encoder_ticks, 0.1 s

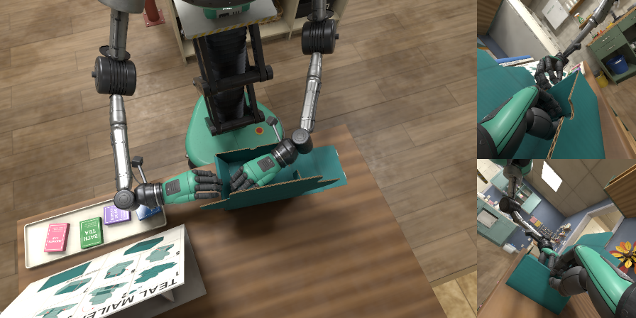R joints 26 29 -10 60 117 -91 -99, 472 -190 876, 7 75 -65, 5 65 76, 5, tips 15 36 125, 21 52 124, 3 61 128, -13 61 123, -27 60 109. L joints 29 6 -37 69 88 -46 -77, 486 -123 823, 14 -56 -82, -19 80 -57, 10, tips 16 -35 123, 21 -59 125, 4 -60 125, -13 -61 121, -27 -63 109. Torso joints 305. Base. Camera 700 -199 1598, -35 12 -93, 32 95 1
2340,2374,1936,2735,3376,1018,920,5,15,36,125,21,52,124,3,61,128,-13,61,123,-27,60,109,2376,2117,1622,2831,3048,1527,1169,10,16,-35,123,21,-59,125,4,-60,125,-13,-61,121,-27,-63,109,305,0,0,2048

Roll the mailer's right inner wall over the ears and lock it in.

2340,2374,1937,2735,3376,1016,918,0,15,36,125,22,71,129,5,32,109,-12,59,121,-27,60,109,2376,2115,1622,2832,3046,1527,1170,0,16,-46,120,20,-53,124,4,-56,124,-13,-61,121,-27,-64,109,304,0,0,2048
